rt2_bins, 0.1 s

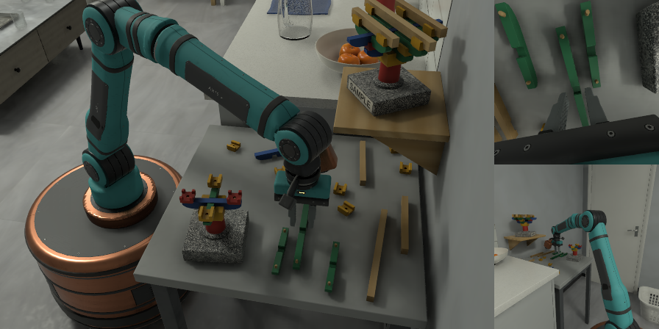R 731 -427 52, 0 0 -100, -100 7 0, 28. Base. Camera 762 -1138 805, -15 76 -64, 99 14 -7

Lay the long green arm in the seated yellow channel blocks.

0 129 128 121 128 128 128 190 128 128 128
